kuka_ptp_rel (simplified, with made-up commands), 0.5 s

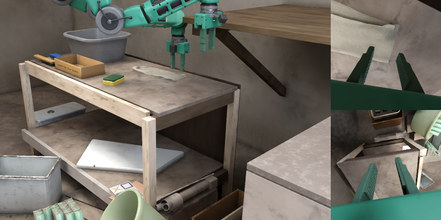R joints 40 -59 74 99 115 154 -19, 230 -428 873, 0 0 -100, -100 -8 0, 41. L joints -33 2 50 34 33 -104 71, 444 -56 685, 0 1 -100, 8 -100 0, 50. Torso joints 238. Base. Camera -851 -1354 1181, 64 68 -36, 73 -68 0

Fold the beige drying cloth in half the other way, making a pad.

R: PTP_REL {A1 0.07, A2 0.10, A3 0.12, A4 -0.18, A5 -0.04, A6 0.02, A7 -0.09}
L: PTP_REL {A1 -0.81, A2 1.78, A3 -1.07, A4 -1.23, A5 -0.33, A6 0.74, A7 0.47}
